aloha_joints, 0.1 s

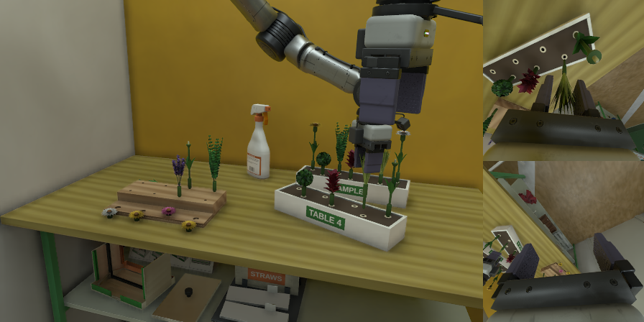R joints 76 -3 -99 50 -96 75 -125, 605 57 387, 0 0 -100, 0 -100 0, 94. L joints 17 46 -36 76 51 -71 65, 441 445 189, 0 0 -100, 78 -62 0, 35. Torso joints 723. Base. Camera 753 -421 454, -60 74 -28, 78 63 1
[0.293, 0.807, -0.628, 1.328, 0.882, -1.239, 1.138, 0.37, 1.326, -0.055, -1.720, 0.876, -1.676, 1.312, -2.179, 1.00, 0.723, 0.000, 0.000, 0.000]

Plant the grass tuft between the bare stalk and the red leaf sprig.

[0.294, 0.798, -0.630, 1.311, 0.878, -1.230, 1.131, 0.34, 1.326, -0.054, -1.720, 0.877, -1.677, 1.312, -2.178, 1.00, 0.723, 0.000, 0.000, 0.000]
